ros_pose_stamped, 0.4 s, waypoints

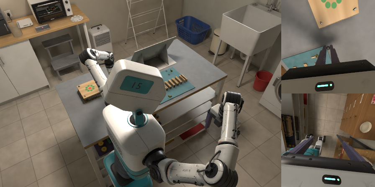R 359 -254 1238, 0 0 -100, 0 -100 0, 128. L 211 670 954, 0 0 -100, 19 98 0, 17. Base. Camera -222 -572 2132, 34 61 -72, 86 -52 -4
right_pose: {position: {x: 0.3590, y: -0.2537, z: 1.2381}, orientation: {x: -1.000, y: 0.001, z: 0.000, w: 0.001}}
right_gripper: {position: 0.1280}
left_pose: {position: {x: 0.2108, y: 0.6703, z: 0.9537}, orientation: {x: 0.096, y: 0.995, z: -0.002, w: 0.000}}
left_gripper: {position: 0.0173}
base: {forward: 0.0000, left: 0.0000, turn_left: 0.000}

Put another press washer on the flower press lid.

right_pose: {position: {x: 0.3592, y: -0.2535, z: 1.2383}, orientation: {x: -1.000, y: 0.001, z: 0.000, w: 0.000}}
left_pose: {position: {x: 0.1096, y: 0.7945, z: 0.9772}, orientation: {x: 0.038, y: 0.999, z: 0.002, w: -0.001}}
left_gripper: {position: 0.0134}
